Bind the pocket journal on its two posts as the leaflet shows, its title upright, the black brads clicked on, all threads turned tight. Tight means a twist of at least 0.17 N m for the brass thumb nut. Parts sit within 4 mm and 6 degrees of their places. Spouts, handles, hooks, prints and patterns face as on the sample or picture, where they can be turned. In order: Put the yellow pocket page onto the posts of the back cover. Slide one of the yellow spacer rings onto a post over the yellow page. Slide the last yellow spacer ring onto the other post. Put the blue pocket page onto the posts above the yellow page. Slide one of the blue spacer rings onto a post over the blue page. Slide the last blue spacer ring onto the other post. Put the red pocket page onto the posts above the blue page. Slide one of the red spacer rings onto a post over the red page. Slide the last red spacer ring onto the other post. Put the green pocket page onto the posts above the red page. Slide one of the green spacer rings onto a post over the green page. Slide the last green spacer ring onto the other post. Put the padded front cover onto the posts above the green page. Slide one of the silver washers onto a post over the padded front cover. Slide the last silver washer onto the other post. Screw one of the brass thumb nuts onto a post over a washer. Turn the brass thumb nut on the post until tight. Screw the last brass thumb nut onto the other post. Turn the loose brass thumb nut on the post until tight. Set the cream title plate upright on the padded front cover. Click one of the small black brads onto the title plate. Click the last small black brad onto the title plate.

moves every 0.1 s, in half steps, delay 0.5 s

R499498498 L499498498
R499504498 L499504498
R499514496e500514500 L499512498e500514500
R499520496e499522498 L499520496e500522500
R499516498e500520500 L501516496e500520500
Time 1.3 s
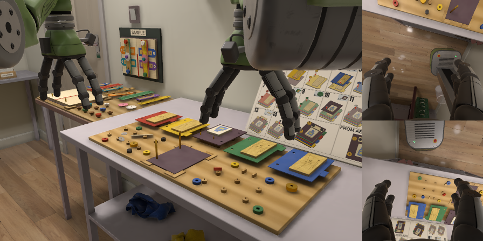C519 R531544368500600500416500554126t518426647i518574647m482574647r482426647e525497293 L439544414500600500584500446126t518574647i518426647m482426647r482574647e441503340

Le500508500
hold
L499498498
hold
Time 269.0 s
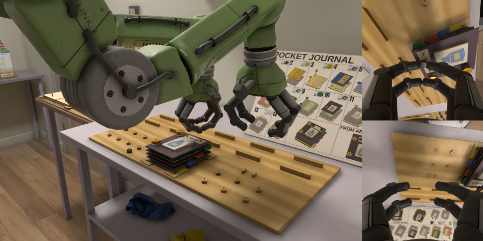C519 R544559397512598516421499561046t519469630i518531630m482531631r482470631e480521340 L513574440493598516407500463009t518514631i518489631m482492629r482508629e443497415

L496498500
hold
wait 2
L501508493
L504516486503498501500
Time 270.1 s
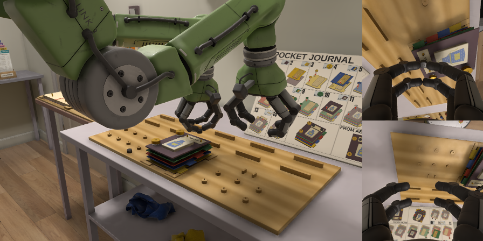C519 R544559397512598516421499561046t519469630i518531630m482531631r482470631e480521340 L513575440494599516407500462009t518514631i518489631m482492629r482508629e443497415

L500504500
L497504499
hold
hold
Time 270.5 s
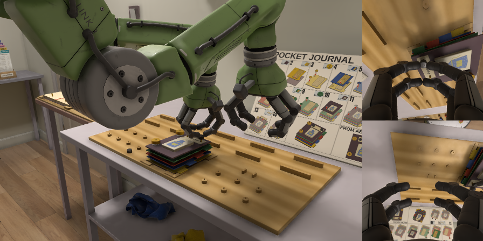C519 R544559397512598516421499561046t519469630i518531630m482531631r482470631e480521340 L513578439493598517408500462009t518514631i518489631m482492629r482508629e444498414

hold
L497500499t500495497i500509494m500504497r500496497
Lt500491495i500515491m500510494r500490494
L498504501t500488493i500520487m500514491r500486491
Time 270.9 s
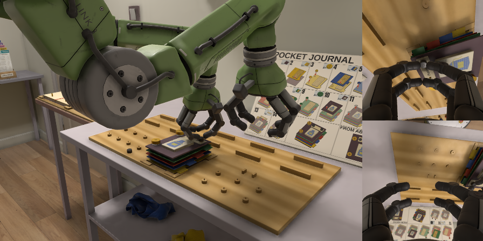C519 R544559397512598516421499561046t519469630i518531630m482531631r482470631e480521340 L513579439493598517408500462009t518513631i518488631m482492629r482508629e444498414

L498506501t500487492
L497508499t500486492i500521487m500514492r500486492
L497512499r500486491
L497516499m500514491
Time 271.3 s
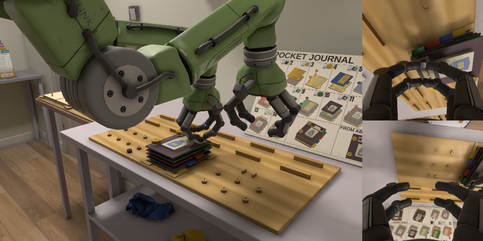C519 R544559397512598516421499561046t519469630i518531630m482531631r482470631e480521340 L513579439493598517408500462009t518513631i518488631m482493628r482506628e444499414

L496520500
L496522500
L496526500
L496528500
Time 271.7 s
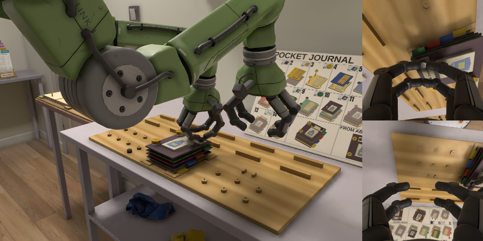C519 R544559397512598516421500561046t519469630i518531630m482531631r482470631e480521340 L514580439494598517408501462009t518513631i518488631m482494629r482506629e444499414

L496530500
Li500520489
hold
L493518499
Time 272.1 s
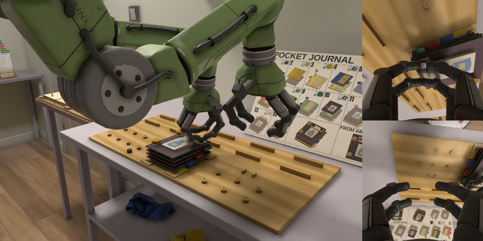C519 R544559396512598516421500561046t519469630i518531630m482531631r482470631e480521340 L514580439494598517408501462009t518514630i518489630m482494629r482506629e444499414

L493510499
L496504500
L496498500
L496496500
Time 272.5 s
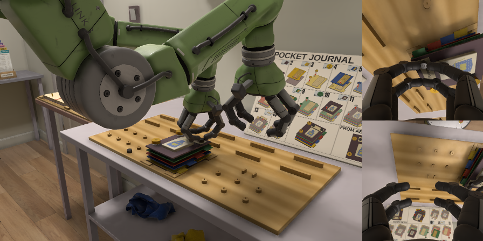C519 R544559396512598516421500561046t519469630i518531630m482531631r482470631e480521340 L514581439495599516408501462009t518514629i518489629m482494629r482506629e445499415

L497494499
L497494499
L497494499
Lt500487491i500521486
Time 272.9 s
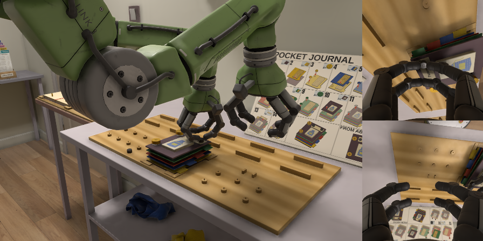C519 R544559397512598516421499561046t519469630i518531630m482531631r482470631e480521340 L514580439494598516408500462009t518514630i518489631m482494629r482506629e444499414

hold
hold
L497500499t500493496i500511494m500508496r500492496
L498502501t500499500i500501500m500501500r500499500
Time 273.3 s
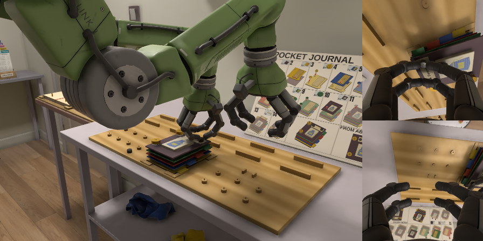C519 R544559397512598516421499561046t519469630i518531630m482531631r482470631e480521340 L513579439493598517408500462008t518513632i518488632m482494629r482506629e444499414

Lt500501500i500499500m500499500r500501500
L496498500t500502500i500498500m500498500r500502500
L485490501500494500500t500503500i500497500m500498500r500502500
L472484503500488500500t500503500i500497500m500497500r500503500
L449482507503480501500t500506499i500493498m500490500r500510500e461504496
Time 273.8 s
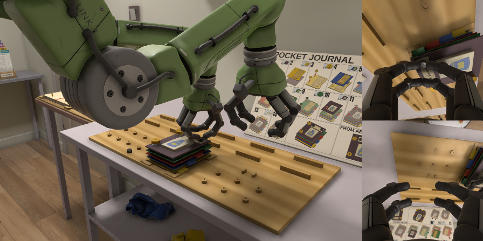C519 R544559397512598516421499561046t519469630i518531630m482531631r482470631e480521340 L513579439493598517408500462009t518513632i518488632m482494629r482506629e444498414

L426484510506472503500t500504499i500495499m500490501r500510501
L406486516507462505500t500502499
L396490517506456506500i500499500
L391498517506454506500e432504491
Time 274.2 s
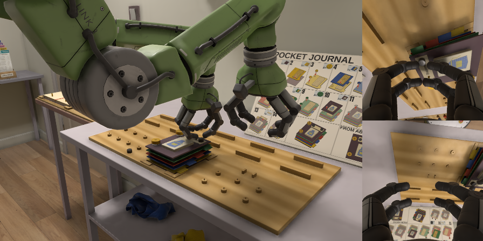C519 R544559397512598516421499561046t519469630i518531630m482531631r482470631e480521340 L512578439493598517409500459014t518515632i518486632m482492629r482508629e443498414

Re500494500 L392504519506454506500e433520488
L392510519506454508500e437520488
L396518517505456509500e446514488
L408530515504462507500e458512489
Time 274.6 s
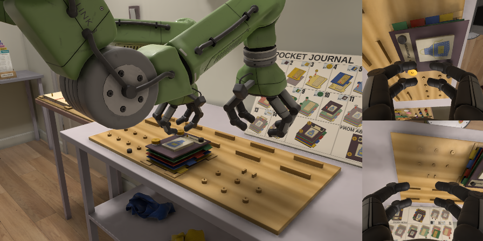C519 R544559397512598516421499561046t519469630i518531630m482531631r482470631e480521340 L496575442487597518420501439023t518520631i518481631m482482630r482518630e432498413

L429536511503470505500
L454536507503482505500
L477532503502492504500
L492520502
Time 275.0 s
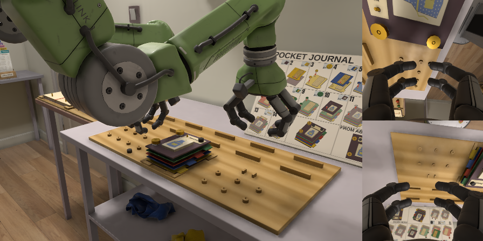C519 R544559397512598516421499561046t519469630i518531630m482531631r482470631e480520340 L473576446477596516445501417023t518520631i518481631m482482630r482518630e417501411

hold
L499500498
hold
hold
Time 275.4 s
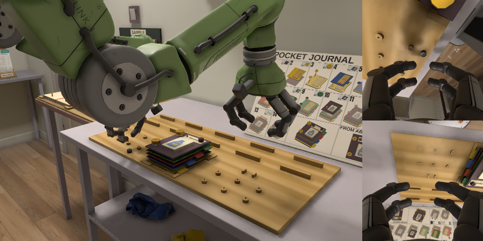C519 R544559397512598516421500561046t519469630i518531630m482531631r482470631e480520340 L460583448471595512461500408023t518520631i518481631m482482630r482518630e410503409

hold
hold
L501500497
hold
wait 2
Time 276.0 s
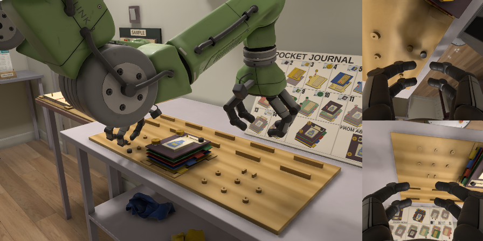C519 R544559397512598516421500561046t519469630i518531630m482531631r482470631e480520340 L459585448471595513462500408023t518520631i518481631m482482630r482518630e410504409

L498502496500484500500
L499508494499470498500
L501510493499464498500
L499510494499466498500
L500512496500480500500
L498518496
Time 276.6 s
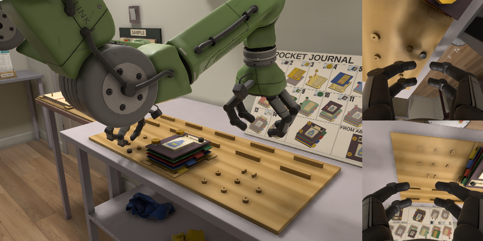C519 R544559397512598516421500561046t519469630i518531630m482531631r482470631e480520340 L459585448471595513462500408023t518520631i518481631m482482630r482518630e411504409

L499520498
L497516499
L496510497
hold
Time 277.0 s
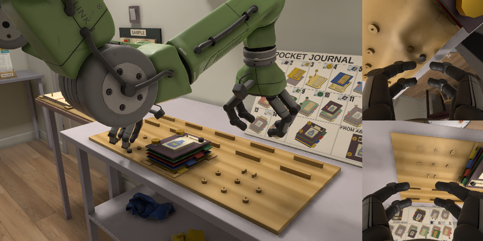C519 R544559397512598516421500561046t519469630i518531630m482531631r482470631e480520340 L460587447470595505484500401023t518520631i518481631m482482630r482518630e413503410

hold
hold
Lt500494500i500506500m500504501r500496501
hold
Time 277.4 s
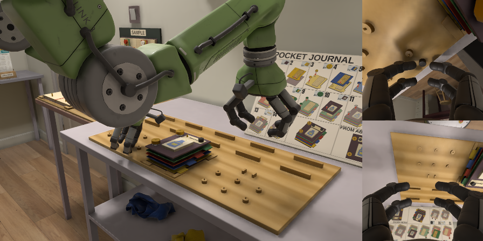C519 R544559397512598516421500561046t519469630i518531630m482531631r482470631e480520340 L459591446469595504487500401023t518520631i518481631m482482630r482518630e414505411

Lt500495500i500506499m500505500r500495500
Lt500497500i500506500m500505500r500494500
Lt500497500i500504500m500505500
Lt500502500i500501500m500501500r500499500
L497500499500498500500t500500498i500503497m500502498r500498498
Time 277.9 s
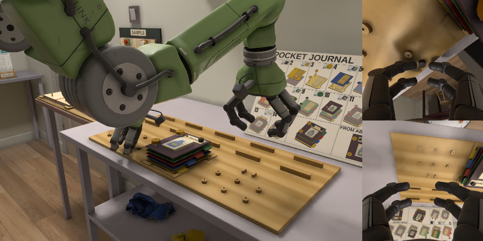C519 R544559397512598516421500561046t519469630i518531630m482531631r482470631e480520340 L459592446469595504487500401017t518516631i518483631m482483631r482517631e414505411

hold
L500498500t500497499i500504499m500503499r500497499
L500494500
L502484499
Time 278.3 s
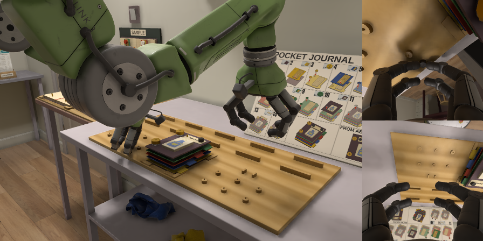C519 R544559397512598516421500561046t519469630i518531630m482531631r482470631e480520340 L460591446469595504487500401009t518513631i518488632m482489631r482511631e414505411

L504474498i500504498
L515462499500502500500
L535450497
L560446497500504500500
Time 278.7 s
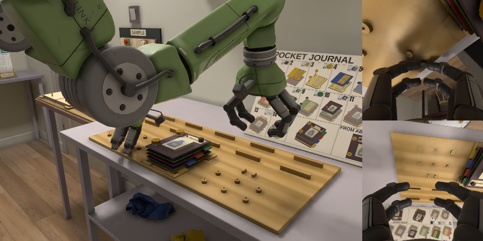C519 R544559397512598516421500561046t519469630i518531630m482531631r482470631e480520340 L460591446469595504488500401009t518514630i518489631m482491629r482509629e414505411

L582448497500506500500
L597456498500506500500
L603466497498506501500
L600476496497508499500
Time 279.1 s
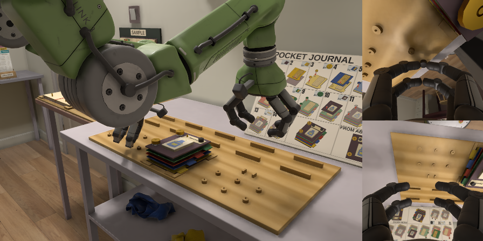C519 R544559397512598516421500561046t519469630i518531630m482531631r482470631e480520340 L462585446469595504487500401009t518514631i518489631m482492629r482508629e415503411

L589482497499506498500
L571492496501504497500
L548502497501504497500
L524506498
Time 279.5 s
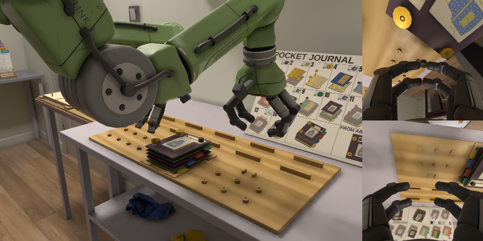C519 R544559397512598516421500561046t519469630i518531630m482531631r482470631e480520340 L480575446469595506483500401009t518514631i518489631m482492629r482508629e427499415

L509502500
hold
hold
hold
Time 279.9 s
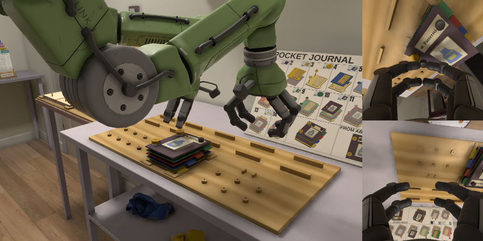C519 R544559397512598516421500561046t519469630i518531630m482531631r482470631e480520339 L498573445469595506479500402009t518514631i518489631m482492629r482508629e444495419

hold
hold
L496498502
hold
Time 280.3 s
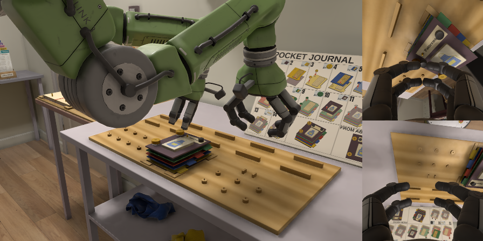C519 R544559397512598516421500561046t519469630i518531630m482531631r482470631e480520339 L500573445470595507478500402009t518514631i518489631m482492629r482508629e447495419

hold
L497500499
hold
L502504499500504500500
L509512500501514502500
L512516501501516502500
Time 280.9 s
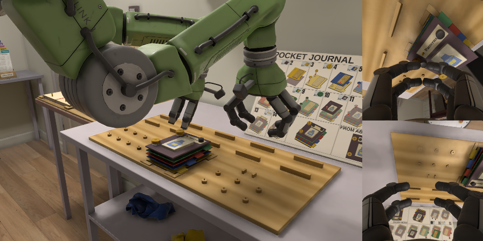C519 R544559397512598516421499561046t519469630i518531630m482531631r482470631e480520339 L500573446470595507478500402009t518514631i518489631m482492629r482508629e447495419

L506512499
L500510500
L497508499
L497508499
L497506499
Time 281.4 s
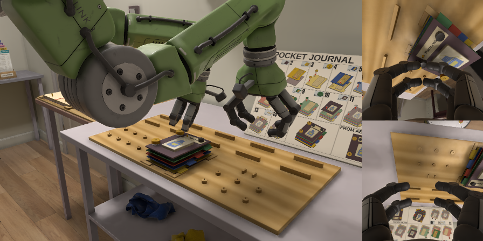C519 R544559397512598516421500561046t519469630i518531630m482531631r482470631e480520339 L501575446470595509472500404009t518514631i518489631m482492629r482508629e448496419

L497504499
hold
hold
hold
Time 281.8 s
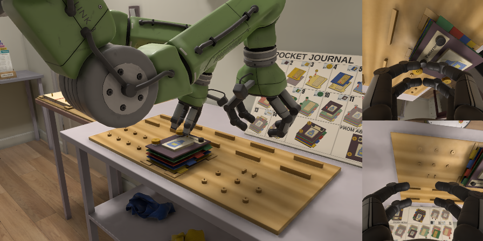C519 R544559397512598516421499561046t519469630i518531630m482531631r482470631e480520339 L502578446470595509470500404009t518514631i518489631m482492629r482508629e449497419

L497500499t500495497i500509494m500504497r500496497
L497502499t500491495i500515491m500510494r500490494
L497504499t500488492i500519487m500514491r500486491
L497506499
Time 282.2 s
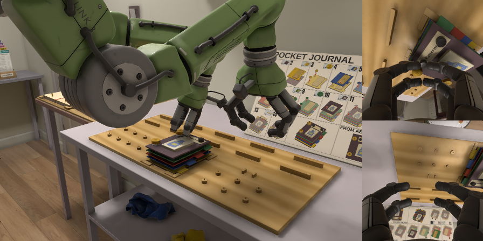C519 R544559397512598516421499561046t519469630i518531630m482531631r482470631e480520339 L502579446470595509470500404009t518514631i518489631m482492629r482508629e450497419

L497508499t500486492i500521487m500514492r500486492
L497512499
L497516499r500486491
L497520499
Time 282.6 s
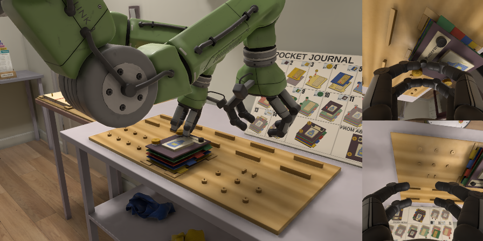C519 R544559397512598516421499561046t519469630i518531630m482531631r482470631e480520339 L502579446470595509470500404009t518514631i518489631m482494628r482506628e449498419

L497522499
L496524500
L496526500
L496528500
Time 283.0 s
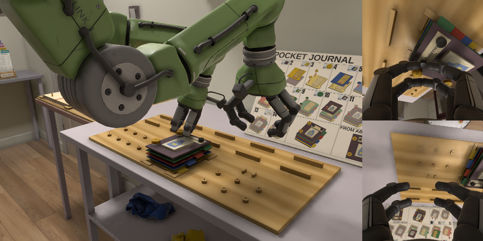C519 R544559396512598516421500561046t519469630i518531630m482531631r482470631e480520339 L502579446471595510470500405009t518513631i518488631m482494629r482506629e450498419

hold
hold
L495516498i500520489
L495508498
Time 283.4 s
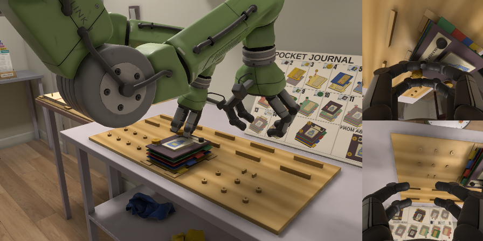C519 R544559396512598516421500561046t519469630i518531630m482531631r482470631e480520340 L502580446471595510470501405009t518514630i518489630m482494629r482506629e450498420

L495502498
L495496498
L495494498
L495492498e499502498
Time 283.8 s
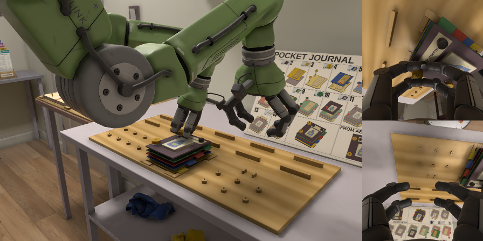C519 R544559396512598516421500561046t519469630i518531630m482531631r482470631e480520340 L502580446472595509470501405009t518514630i518489629m482494629r482506629e450498420

L497492499e499502498
L497492499e500500500
hold
hold
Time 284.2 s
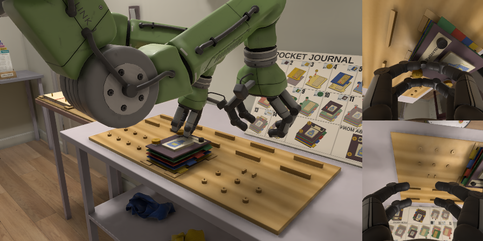C519 R545559397512598516421499561046t519469630i518531630m482531631r482470631e480520340 L502580446470595509470500405009t518513631i518489631m482494629r482506629e449498420

L500498500
hold
hold
hold
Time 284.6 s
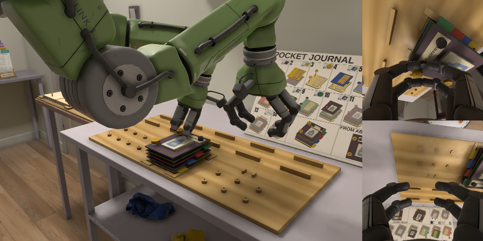C519 R544559397512598516421499561046t519469630i518531630m482531631r482470631e480521339 L502579446470595509470500404008t518513632i518489631m482494629r482506629e449498419

L497502499
L496504497
L496506497
L497506499
hold
